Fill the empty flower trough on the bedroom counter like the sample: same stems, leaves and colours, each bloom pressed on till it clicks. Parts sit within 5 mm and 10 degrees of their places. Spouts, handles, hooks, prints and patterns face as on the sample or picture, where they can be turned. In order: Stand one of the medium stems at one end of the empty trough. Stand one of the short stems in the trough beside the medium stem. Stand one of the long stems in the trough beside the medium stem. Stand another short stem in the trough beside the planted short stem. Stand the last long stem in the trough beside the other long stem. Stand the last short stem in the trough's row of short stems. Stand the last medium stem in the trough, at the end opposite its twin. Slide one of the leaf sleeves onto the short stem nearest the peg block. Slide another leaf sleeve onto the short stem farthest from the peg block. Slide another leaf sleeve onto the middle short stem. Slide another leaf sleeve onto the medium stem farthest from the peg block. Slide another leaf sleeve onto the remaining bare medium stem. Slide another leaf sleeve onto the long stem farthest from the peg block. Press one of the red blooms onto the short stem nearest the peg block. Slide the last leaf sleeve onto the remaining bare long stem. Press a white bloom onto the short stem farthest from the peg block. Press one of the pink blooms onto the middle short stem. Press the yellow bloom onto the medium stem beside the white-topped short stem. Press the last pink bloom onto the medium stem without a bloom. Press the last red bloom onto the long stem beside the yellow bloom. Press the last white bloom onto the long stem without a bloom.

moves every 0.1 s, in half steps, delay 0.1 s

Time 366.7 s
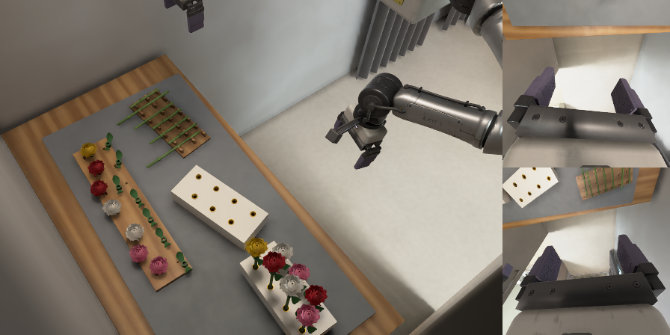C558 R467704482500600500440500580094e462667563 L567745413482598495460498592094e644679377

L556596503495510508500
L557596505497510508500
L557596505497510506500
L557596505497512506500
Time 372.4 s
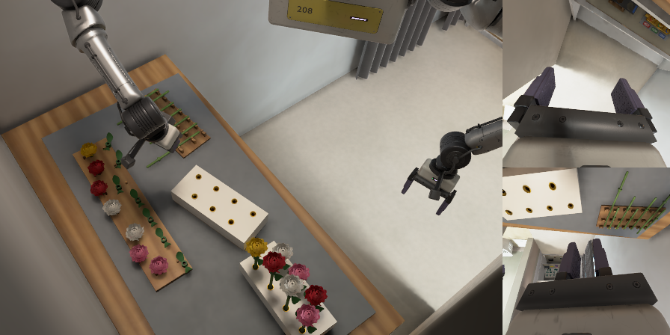C558 R454766433519594530415500553024e407686480 L625798409479594473421500562094e691696425

R464578573509512493500
R464578573511514493500
R464578573511514493500
R464578571509512493500
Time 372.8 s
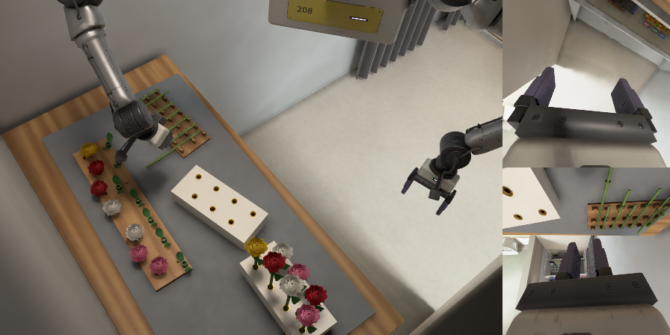C558 R447782448526590535420500560024e407688488 L625798409479594473421500562094e691696425

R464578573509512493500
R464576571509512491500
R466576571509512491500
R466574569509510491500
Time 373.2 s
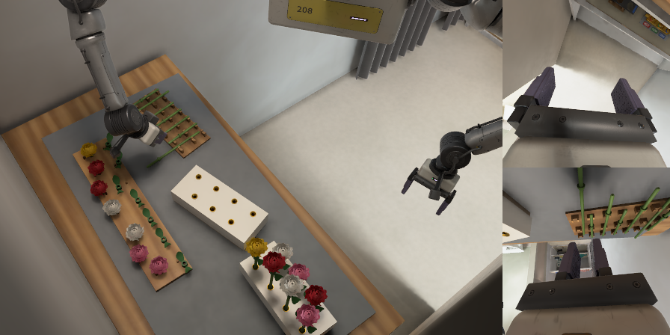C558 R440798463535586538426500567024e408692492 L625798409479594473421500561094e691696425

R473562557507508493500
R479544540504506498500
R490524521502504500500
R493512513502502500500
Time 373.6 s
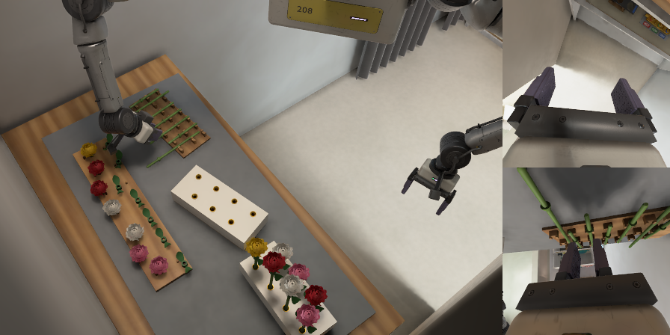C558 R435810474540582540430500571024e410699492 L625798409479594473421500561094e691696425

hold
hold
hold
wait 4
R498522500
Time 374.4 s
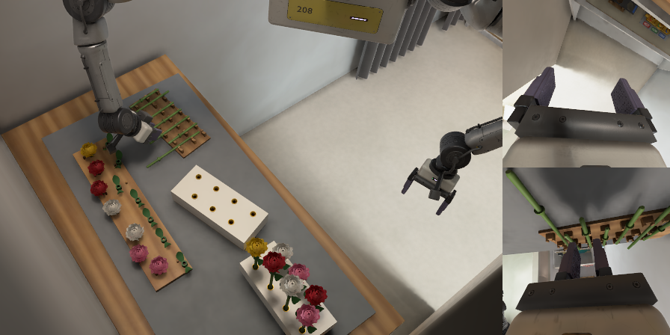C558 R434811475541582540430500571024e410700492 L625798409479594473421500562094e691696425

R498544498500502498500e514532477
R500552498
R500542496500500500500
R498526500
